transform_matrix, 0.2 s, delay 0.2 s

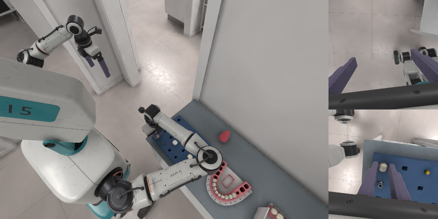R 353 -102 914, 0 0 -100, 98 -20 0, 26. L 400 330 1145, 0 0 -100, 0 -100 0, 128. Base. Camera 131 -388 1786, 37 35 -86, 62 -78 -5
right matrix: 0.203 0.979 -0.002 0.353 0.979 -0.203 0.004 -0.102 0.003 -0.003 -1.000 0.914; gripper: 0.026
left matrix: 1.000 0.000 0.000 0.400 0.000 -1.000 0.000 0.330 0.000 0.000 -1.000 1.145; gripper: 0.128
base: 0.000 0.000 0.000

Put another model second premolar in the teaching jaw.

right matrix: 0.203 0.979 -0.002 0.353 0.979 -0.203 0.005 -0.101 0.005 -0.003 -1.000 0.906
